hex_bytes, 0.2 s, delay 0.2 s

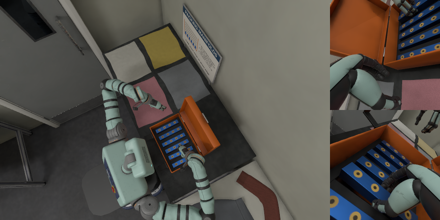R 6 1279 164, -16 98 -7, -42 0 91, 19, tips 14 23 104, 17 55 105, 4 55 104. L -125 1182 431, 7 98 16, -94 0 35, 43, tips 12 -11 104, 18 -67 105, 4 -67 105. Base. Camera 1319, -7 94 33, 100 7 0

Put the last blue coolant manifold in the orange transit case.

8118057D38098067C7F37800800800800800800800800800800800800800800800756800800800800800800800800800800800800
